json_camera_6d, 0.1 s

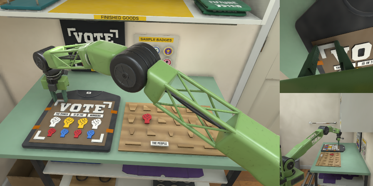R -405 41 965, -2 80 60, 100 4 -2, 43. Base. Camera 648, 2 -80 -61
{"arm": {"position": [-0.405, 0.041, 0.965], "rotation": [0.043, -0.603, 0.796, 0.999, 0.041, -0.023], "gripper": 0.043}, "base": [0.000, 0.000, 0.000]}

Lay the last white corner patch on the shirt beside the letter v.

{"arm": {"position": [-0.405, 0.043, 0.966], "rotation": [0.043, -0.603, 0.796, 0.999, 0.041, -0.022], "gripper": 0.042}, "base": [0.000, 0.000, 0.000]}
